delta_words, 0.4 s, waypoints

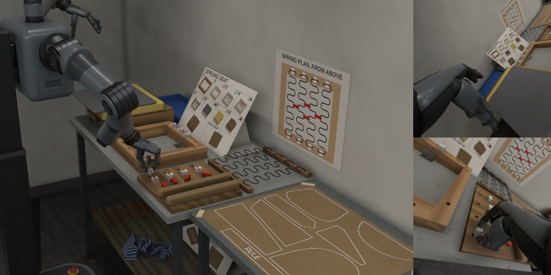R -202 927 1963, 0 100 0, 97 0 23, 4, tips 13 32 123, 25 62 124, 6 44 69, -13 41 61. L -539 568 2629, 17 98 3, -98 18 -7, 96, tips 17 13 122, 29 -106 123, 6 -107 125, -18 -107 121. Base. Camera 960, 0 38 93, 100 -1 0

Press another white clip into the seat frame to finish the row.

R right 31 up 44 away 48 close 4t507525491i498476489m500500497r500501497 L right 0 ccw 1t500500500 B500500501
